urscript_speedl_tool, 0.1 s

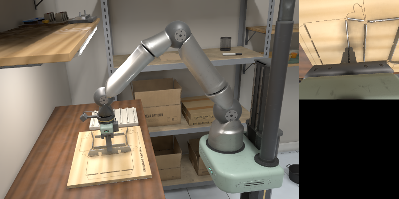R -193 570 937, 0 100 -1, -14 1 99, 2. Base. Camera 1515, -2 36 93, 100 5 0

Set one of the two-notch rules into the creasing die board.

speedl(in_tool([-0.001, 0.000, 0.022, 0.00, 0.00, 0.00]), a=5)
rq_move(255)
set_base([0.000, 0.000, 0.00])
